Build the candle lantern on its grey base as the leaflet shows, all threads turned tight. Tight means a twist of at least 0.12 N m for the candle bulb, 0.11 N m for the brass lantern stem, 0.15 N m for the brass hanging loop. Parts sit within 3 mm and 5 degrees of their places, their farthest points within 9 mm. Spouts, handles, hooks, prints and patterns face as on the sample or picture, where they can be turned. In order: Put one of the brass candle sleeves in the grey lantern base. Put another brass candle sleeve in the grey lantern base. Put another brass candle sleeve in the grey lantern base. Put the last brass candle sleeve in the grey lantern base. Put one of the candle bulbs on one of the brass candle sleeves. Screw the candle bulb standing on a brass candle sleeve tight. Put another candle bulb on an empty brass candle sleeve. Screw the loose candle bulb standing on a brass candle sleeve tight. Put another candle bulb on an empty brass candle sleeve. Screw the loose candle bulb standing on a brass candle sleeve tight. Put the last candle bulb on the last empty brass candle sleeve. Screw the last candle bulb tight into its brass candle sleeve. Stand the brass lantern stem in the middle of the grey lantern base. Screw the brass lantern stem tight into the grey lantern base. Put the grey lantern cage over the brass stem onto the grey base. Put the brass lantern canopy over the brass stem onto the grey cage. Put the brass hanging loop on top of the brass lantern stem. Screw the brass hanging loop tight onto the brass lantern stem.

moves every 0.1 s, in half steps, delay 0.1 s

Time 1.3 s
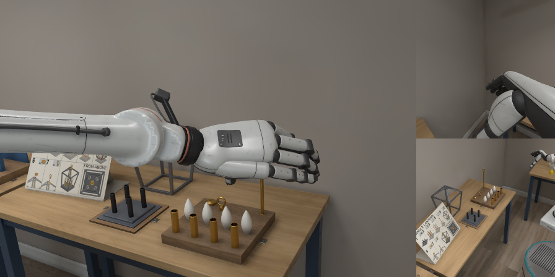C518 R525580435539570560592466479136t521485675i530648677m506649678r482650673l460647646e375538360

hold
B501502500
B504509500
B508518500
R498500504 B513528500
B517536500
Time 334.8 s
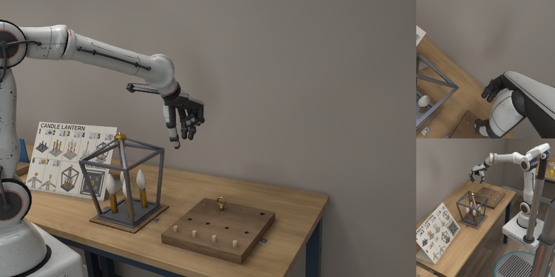C518 R476611571503600506539493592054t521528677i533604678m509603678r486557594l470555585e388517477

R572576483508508496500t500509500i500488500m500489500
R572576485510510494500t500510500i500495500m500495500
R568578485510510494500t500499500m500499500
R560582485510510496500t500503499i500497499m500497499r500500498l501500498
R546582489t500501500i500498500m500498500r499500500l501500500
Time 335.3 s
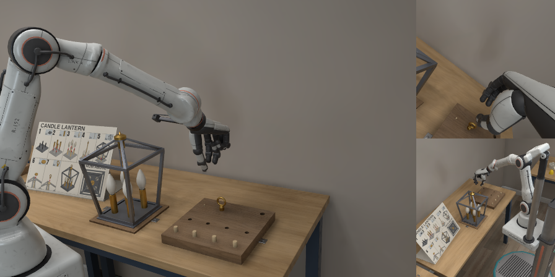C518 R496632567506599514546485588033t521538677i533593678m509593678r486557594l470555585e405524483

R530580494t500502500i500499500m500499500
R514570498t500505500i500499500m500499500r500500498l500500499
R502558500t500501500i500499500m501500500r500500501l500500501
R498546500t500502500m500499500r500500501l500500501
R496534500m500501500l500500501
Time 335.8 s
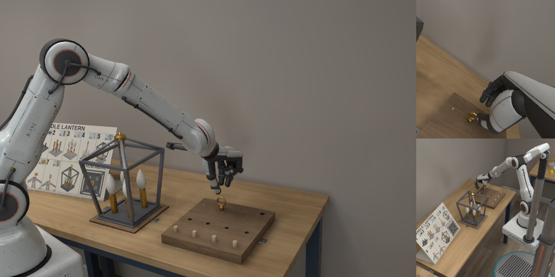C518 R502650566507599515547483586027t522542676i533590678m509590678r486557592l470555584e414529487

R496516500i500501500
hold
R498498500500500498500
hold
hold
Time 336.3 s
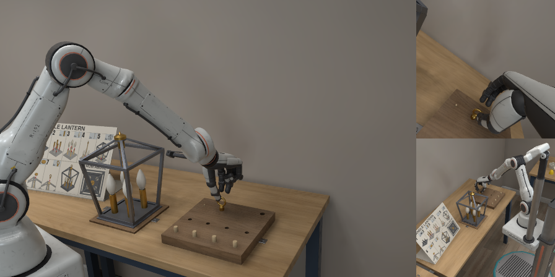C518 R502655566508598515547483586027t522542676i533591678m509591678r486557594l469555585e416531488

hold
hold
R498496498
hold
hold
R498498500
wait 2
R500506502500506500500
R500518504500512500500
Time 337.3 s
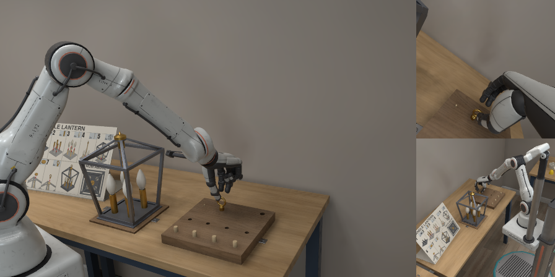C518 R502655566508598515547483586027t522542676i533591678m509591678r486557594l469555585e416531488

R498530502500510500500
R498532498
R498526498
R498514498
hold
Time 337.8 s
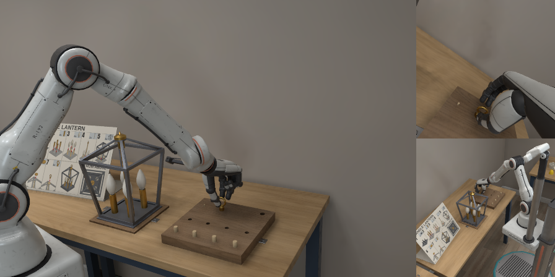C518 R502662567509599515552483583027t522542676i533591678m509591678r486557594l469555585e418533491

hold
hold
Rt500504500i500495500m500495500
hold
Rt500504500i500495500m500495500
Rt500504500i500495500m500495500
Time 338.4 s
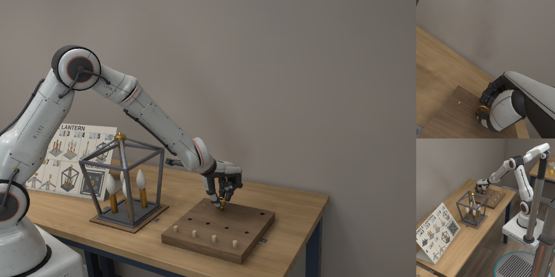C518 R502663567509598515552483583021t522545676i533587678m509587678r486557594l469555585e418534491

Ri500495500m500495500
Rt499504500i500495500m500495500
Rt499504500i500495500m500495500
Rt500504500i500495500m500495500
Rt500504500i500495500m500495500
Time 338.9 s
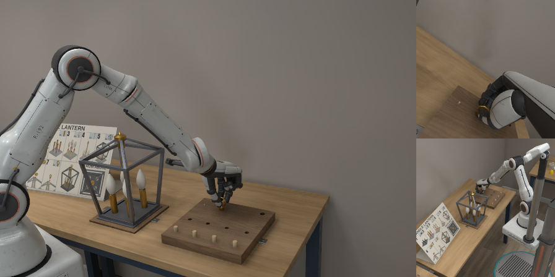C518 R502663567509598515552483583008t521551676i534580678m509580678r486557594l469555585e418534491

Rt500504500i500495500m500495500
Rt500504500i500496500
Rt500504500
hold
Rt501507498i499495498m500496498r500500499l501500499
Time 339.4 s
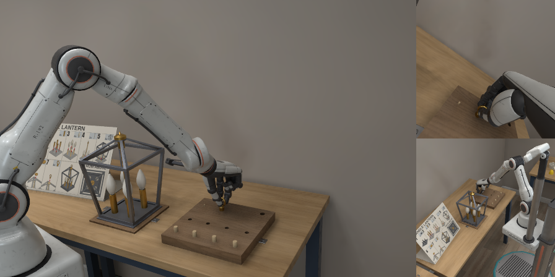C518 R502663567509598515552483583000t521555677i534575679m509575678r486557594l469555585e418533491

Rt501513495i498492497m499493496r500500496l501501496
Rt502517493i498490496m499491495
Rt502516494r500500496l501501496
Ri497490496r500500496l501501496
Rr500501496
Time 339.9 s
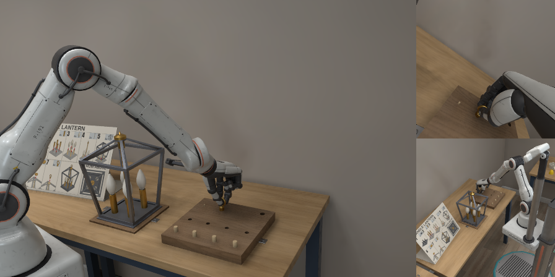C518 R502663567509598515552483583000t521558676i534573678m509574678r486557590l470556581e419534491

R498498498r500501496l500501497
Rr500501496l500501497
hold
Rr500501496l500501497
hold
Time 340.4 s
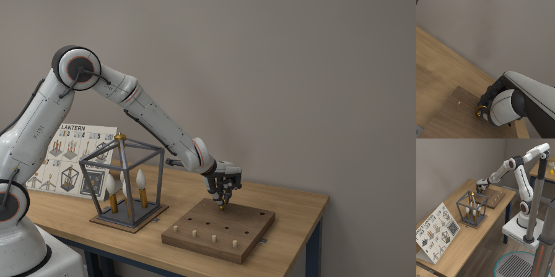C518 R502663567509598515552482583000t521558676i533573678m509573677r486558584l469558576e419534491

Rr500501497l500501497
R498492498r499502498
R498482498
R498466498
R498450498
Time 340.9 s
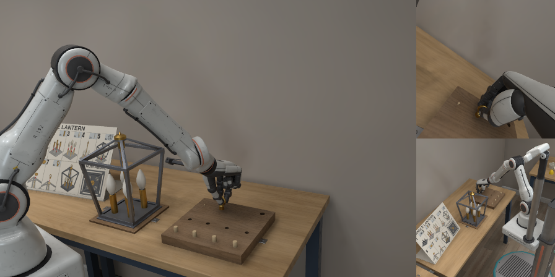C518 R502661567509598515552482583000t521558676i533573678m509573677r485560580l469559572e417532490

R496434500
R488424502
R476416502500506500500
R460412505500514500500
R452416509500518500500
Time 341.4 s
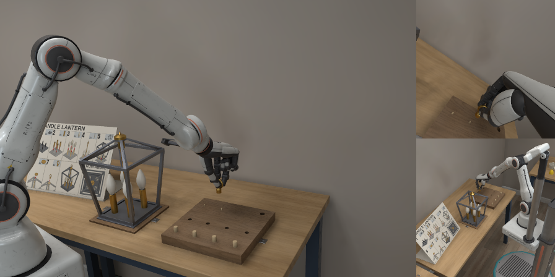C518 R500644567510598515554482582000t521558676i533573678m509573677r485560580l469559572e407526486

R458436509500516500500
R464448507500514500500
R464452505498512500500
R466452505498510500500
R468454504500510500500
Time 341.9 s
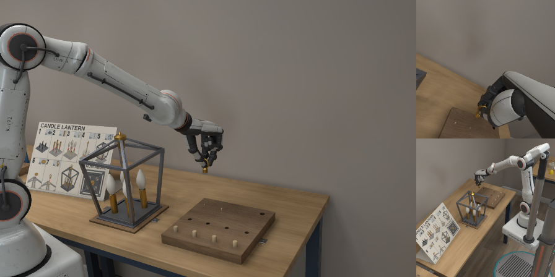C518 R489626569512598513565482573000t521558676i533573678m509573677r485560580l469559572e391518479

R468454504500510502500
R468454504500510502500
R468452504500512500500
R464448507500512500500
R464444507498512500500
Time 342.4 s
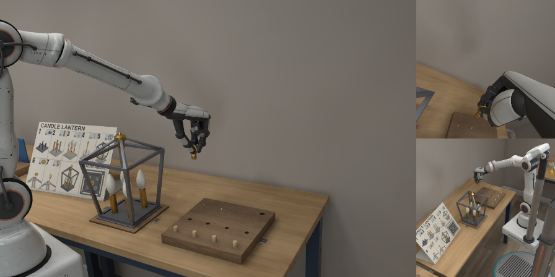C518 R479612571514598512573481565000t521558676i533573678m509573677r485560580l469559572e378515472

R458440507498514500500
R446428509500520500500
R434420511500524500500
R422422513498526500500
R412434515498526500500
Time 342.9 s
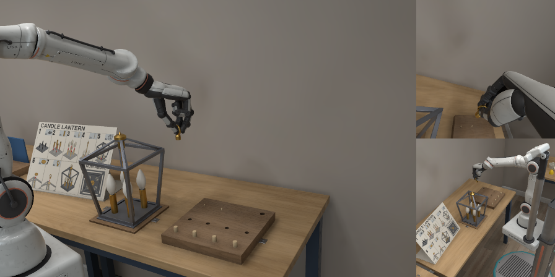C518 R467596573517598510583480553000t521558676i533573678m509573677r485560580l469559572e371515465

R406452515500526500500
R398466518500526500500
R394482518498524500500
R394494518498524500500
R400500518498522500500
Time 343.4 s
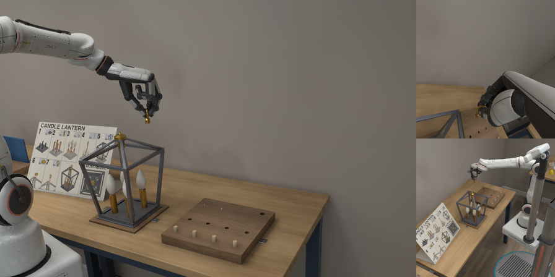C518 R441583577522597507593477530000t521558676i533573678m509573677r485560580l469559572e369515459

R414504515498520502500
R428506511498518502500
R448510507498514502500
R468518504498506504500
R484522500
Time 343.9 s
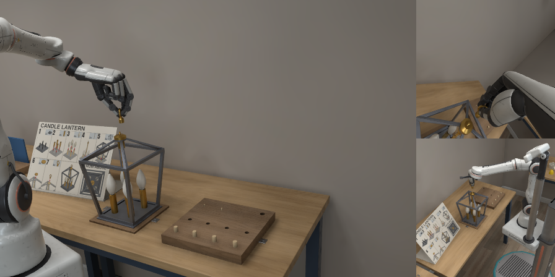C518 R419583581525597504596475511000t521558676i533573678m509573677r485560580l469559572e371515467

hold
hold
R500500498
hold
hold
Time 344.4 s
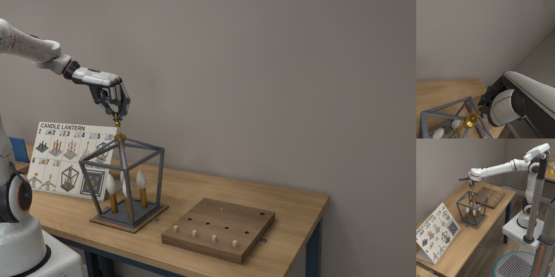C518 R417586581523597503596476512000t521558676i533573678m509573677r485560580l469559572e371515467

hold
R504500496
hold
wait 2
R500504498
R500512500
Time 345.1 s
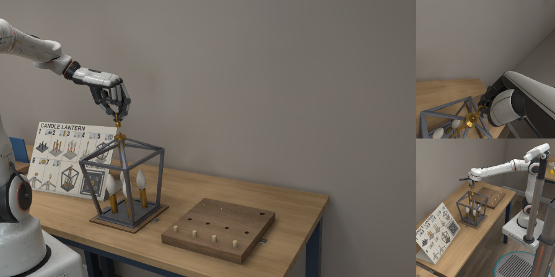C518 R418586581523597503596477512000t521558676i533573678m509573677r485560580l469559572e371515467

R500514500
R502512500
R502506498
R502502498
Rt501514495i498490496r500501499
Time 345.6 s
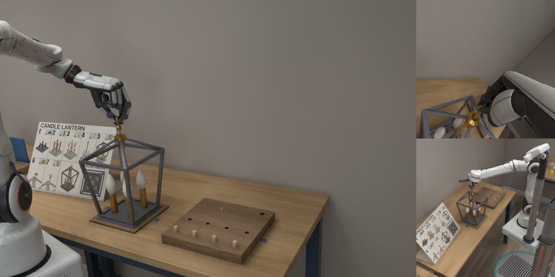C518 R418589581523597503596477512000t521558676i533573678m509573677r485560580l469559572e371515469

R500498498
hold
R500502498
R502506498
R502508498
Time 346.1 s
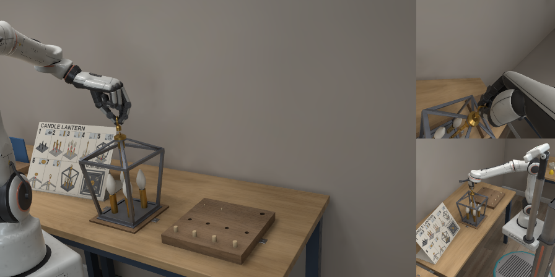C518 R418590582523597503596477512000t521558676i534573678m509573677r486561579l469559572e371515469

R502508496
R500508496
R500508498
hold
R500498498
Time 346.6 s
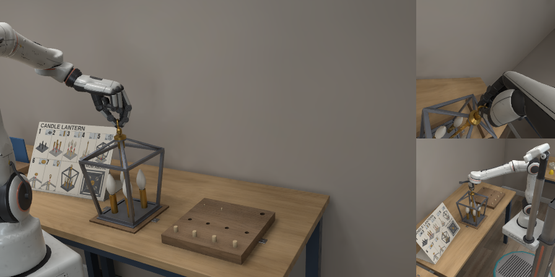C518 R418592582523597503596476512000t521558676i534573678m509574678r486561579l469559572e371515469

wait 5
Rt502512496
Rt501506499i499496499m500496499
Rt500499500i500501500m500501500
Ri500501500
Rt500498499i500502499m500502499
Rt500497500i500502500m500502500
Rt500495500i500504500m500504500
Rt501488501i500512500m500511500r500500504l501498505
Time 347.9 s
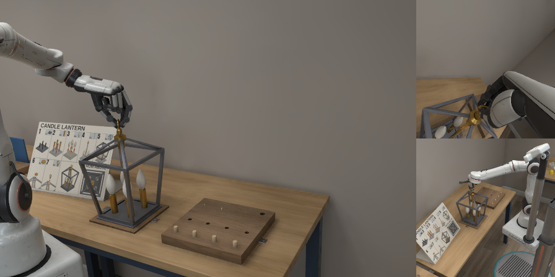C518 R418592582523597503596477512000t520555675i534576678m509577678r486561579l469559572e371515469

Rt501484501i499516500m500515500r500498505l500498505
Rt501482501i499518500m500518500r500497509l501497508
Rt500485500i500515500m500515500r500499504l500499505
Rt500492500i500509500r500500503l500500504
Rt500497500r500500503l501500502
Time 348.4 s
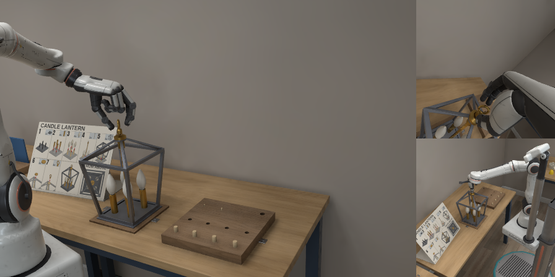C518 R418592582523597503596477512041t521535677i533597678m509597678r486558587l469556580e371515469

Rl501500502
Rr500500503l501500502
Rr500500503l500500502
hold
R506500498498500512500r500499502l501499501
R512502498496500526500r500499502l501499501
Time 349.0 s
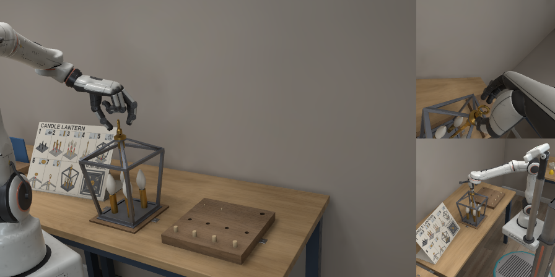C518 R418592582523597503596477512048t521532677i533601678m509601678r486558592l469556584e371515469

R518502500497500536500
R520502500497500538500
R520500500497500536500
R518500500497500536500
R512500498498500524500
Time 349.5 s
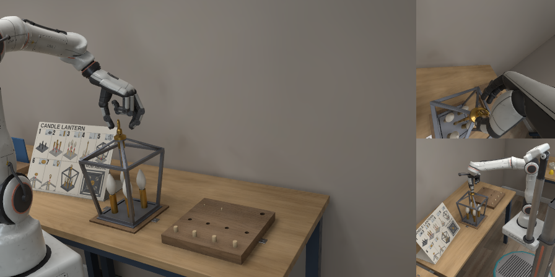C518 R420594582492600499599508513048t521532677i533601678m509601678r486557594l470555585e372515473

R506500498500500508500
hold
hold
R504500512
R512500526500500500500
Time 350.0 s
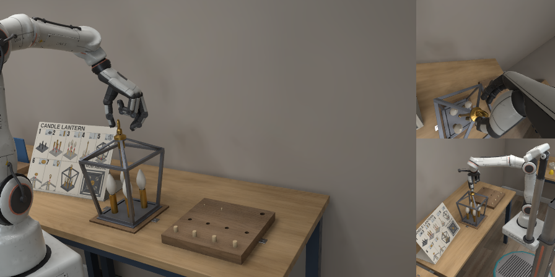C518 R421594582481598498597519512048t521532677i533601678m509601678r486557594l470555585e374516476

R522500526
R530498516
R536498501
R536500489t500503500
R530498476
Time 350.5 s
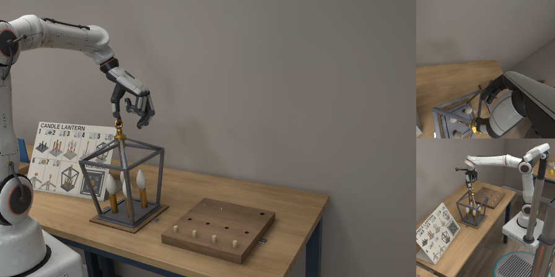C518 R427594587481598497597519512050t522530677i533601678m509601678r486557594l470555585e376517482

R517496466
R503498460t499502499
R491500462t498501499
R478498468
R468498480t497497500
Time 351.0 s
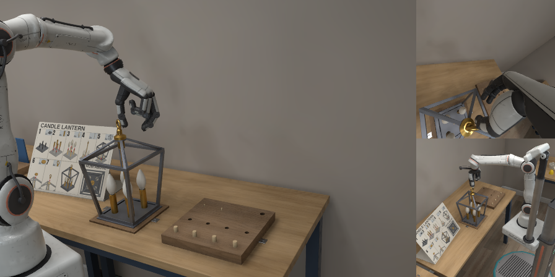C518 R431594580481598498597519512044t523536676i533601678m509601678r486557594l470555585e375516475

R462500495t498495501
R464500509t498494501
R472498522t500494501
R484500530t501495501
R499500534t502497501
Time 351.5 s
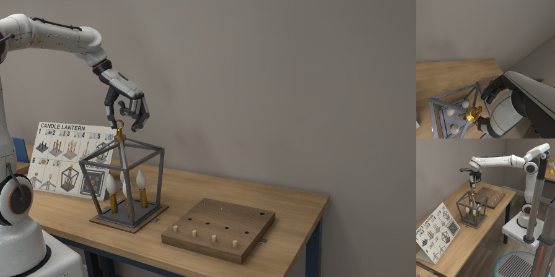C518 R422594580482598498597519512048t518532676i533601678m509601678r486557594l470555585e373515473

R512500532t503499501
R526498524t504501500
R534498513t504503500
R536498497t503505499
R534500483t502506499
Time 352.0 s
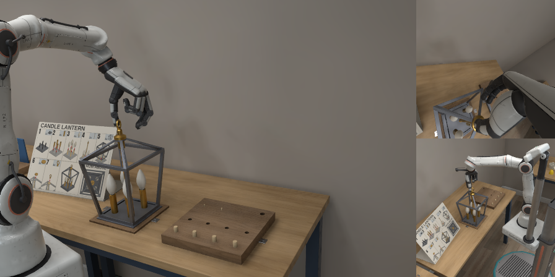C518 R426594587481598497597519512053t522527677i533601678m509601678r486557594l470555585e376517481

R528498472t500506499
R515498464t499505499
R499498460t497503499
R485498462t496501500
R474498472
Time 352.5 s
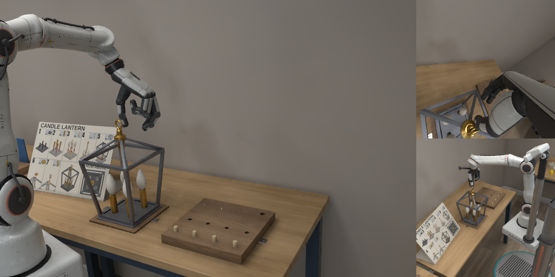C518 R431594581481598498597519512045t524535676i533601678m509601678r486557594l470555585e375516477

R466500485t497497501
R462500501t498495501
R466500513t499494501
R476498526t500494501
R486500532t501495500
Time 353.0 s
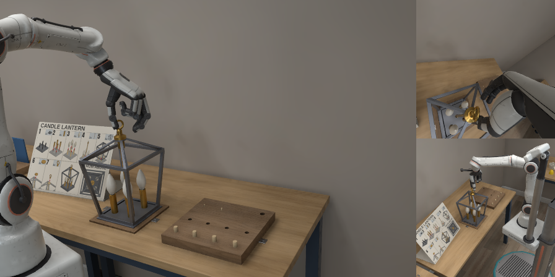C518 R423594578482598498597519512045t519534676i533601678m509601678r486557594l470555585e373515472

R503500534t502497500
R516498530t503499500
R528498522
R536500507t503503500
R538498493
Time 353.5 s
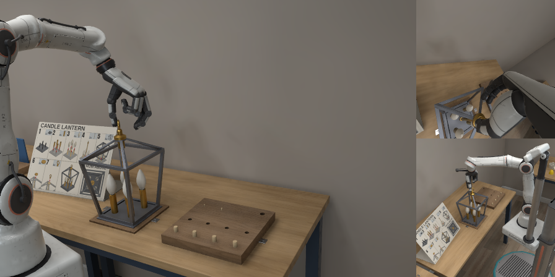C518 R425594587481598497597519512053t521527677i533601678m509601678r486557594l470555585e376517482

R534498479t501505500
R522498468t500505499
R509498462t499505499
R495498462t498503499
R481498464t497501500
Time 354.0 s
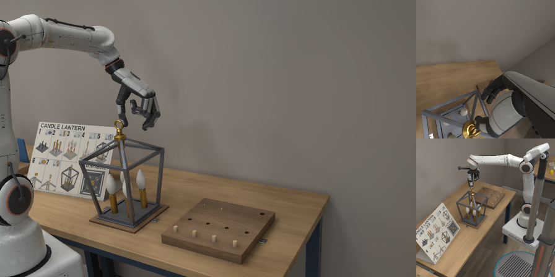C518 R432595582481598497597519512046t525533676i533601678m509601678r486557594l470555585e376516478

R470500476t497498500
R462500489t497496501
R462500505t498495501
R468498516t499494501
R480500528
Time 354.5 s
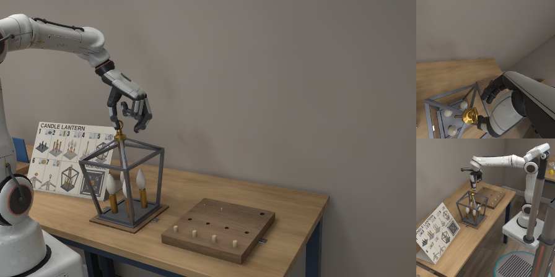C518 R424595578481598498597519512045t520535676i533601678m509601678r486557594l470555585e373515472

R493500534t501496501
R509500534t503498500
R520498528
R532498516t504501500
R538498503t503503500
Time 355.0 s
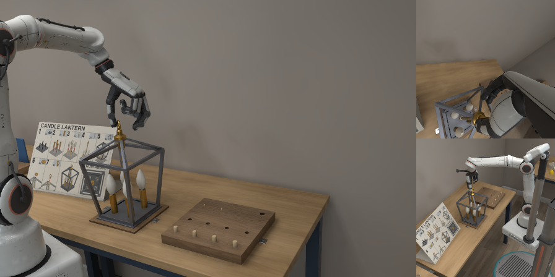C518 R423595586481598497597519512052t520528677i533601678m509601678r486557594l470555585e375516480

R536498489t502505500
R530498476
R517498466t499505499
R505498460t498504499
R489498462t496502499
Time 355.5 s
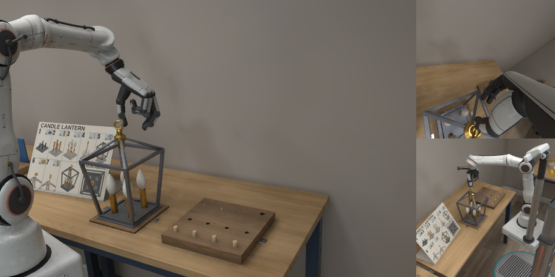C518 R431595582481598497597519512047t525533677i533601678m509601678r486557594l470555585e375516477

R478500468
R468500480t496498500
R462500495t498496501
R464498509t498495501
R472500520t500494501
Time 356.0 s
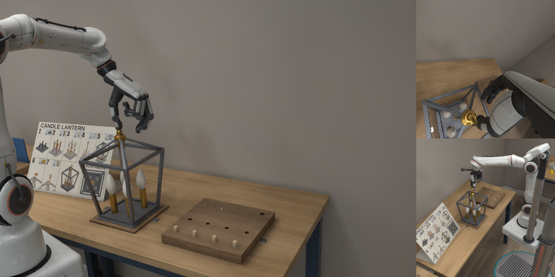C518 R426595577481598498597519512044t520536676i533601678m509601678r486557594l470555585e373515472

R484500530t501495501
R497500534t502496501
R508498530t503498501
R514498522t504500500
R514498512t504502500
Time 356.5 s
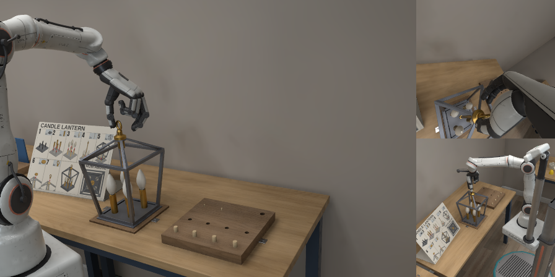C518 R422595585481598497597519512052t519528677i533601678m509601678r486557594l470555585e375516478

R512498504t503504499
Rt502506499
Rt501507499
hold
Rt500506499
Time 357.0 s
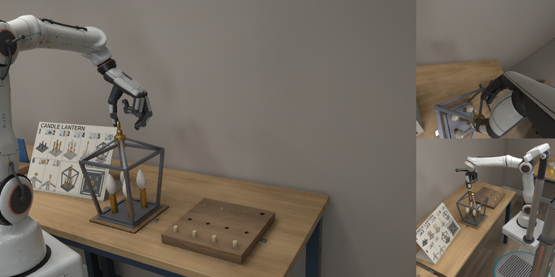C518 R424595587481598497597519512051t523528677i533601678m509601678r486557594l470555585e375516481

Rt499506499
R494498498502496496500t499506499
R480498496504486490500t499506499
R472496490504478486500
R474490480506478484500t499501500
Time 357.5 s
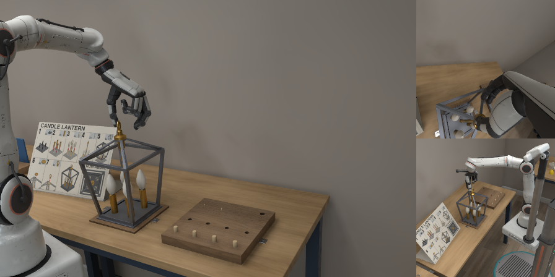C518 R422595587486599498597514520045t522535676i533601678m509601678r486557594l470555585e373516476

R480488474506478484500t499497501
R482486470504478484500
R486490478502466488500
R492494488502444496500t500499500
R500498496500434500500
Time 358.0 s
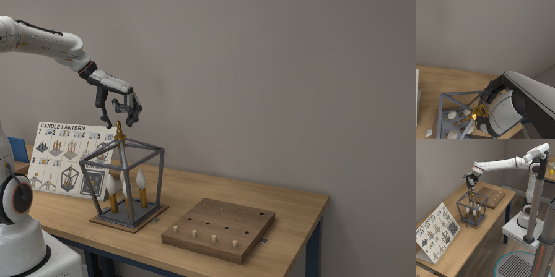C518 R417592582500600500591500541047t521533677i533601678m509601678r486557594l470555585e370515463

R502498498502438502500
R502498498502442502500
R502496498502446502500
R502498498502450502500
R502498498502452500500
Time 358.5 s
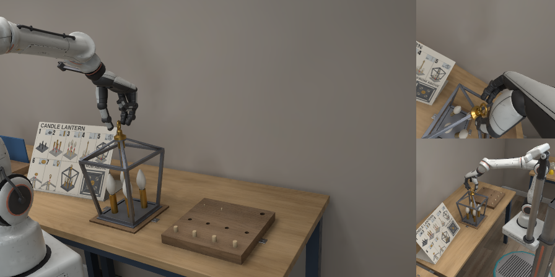C518 R417592581500600499549501587048t521532677i533601678m509601678r486557594l470555585e367515455

R502498498502452502500
R502498500502452502500
R502498500502450502500
R502498500502448502500
R502498500502446502500
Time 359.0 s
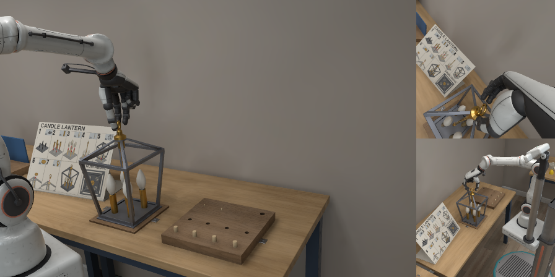C518 R417592581501600499509501600048t521532677i533601678m509601678r486557594l470555585e367515459

R502498500500442504500
R500498498500436504500
R500498500500430502500
R500498500500428502500
R500500500498424504500
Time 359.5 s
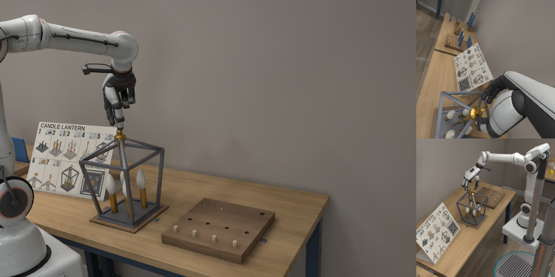C518 R417592581502600501453500588048t521532677i533601678m509601678r486557594l470555585e376515471

R500500500498422504500
R500500500498424502500
R500498498498426502500
R498498498496428502500
R500500500496454502500
